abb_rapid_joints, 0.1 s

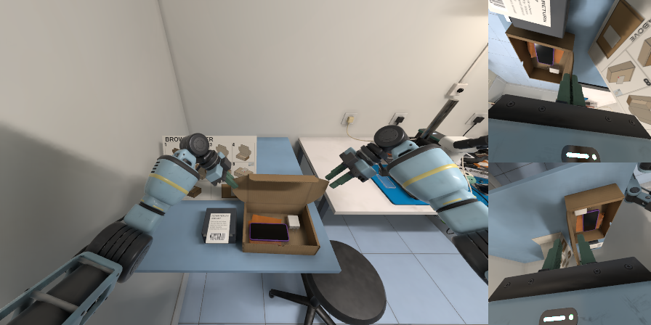R joints 80 40 -39 64 90 -96 -74, 590 -314 958, 0 57 -82, -100 1 1, 30. L joints 73 5 -28 67 58 -96 -58, 599 37 931, 0 -57 -82, 100 -1 1, 2. Torso joints 454. Base. Camera 171 0 1380, 78 0 -63, 0 -100 0
T_ROB_R: MoveAbsJ [79.7,40.3,-38.9,63.8,90.0,-96.3,-74.3], vmax, fine, tool0;
T_ROB_R: g_MoveTo 30.3;
T_ROB_L: MoveAbsJ [73.2,5.1,-27.8,67.2,57.8,-95.5,-57.6], vmax, fine, tool0;
T_ROB_L: g_MoveTo 2.2;
Set_torso [453.6];
Set_base [0.0,0.0,0.0];

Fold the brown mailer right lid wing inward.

T_ROB_R: MoveAbsJ [77.3,39.9,-38.9,65.4,89.4,-94.0,-73.4], vmax, fine, tool0;
T_ROB_L: g_MoveTo 0.9;
Set_base [-0.1,0.0,0.0];
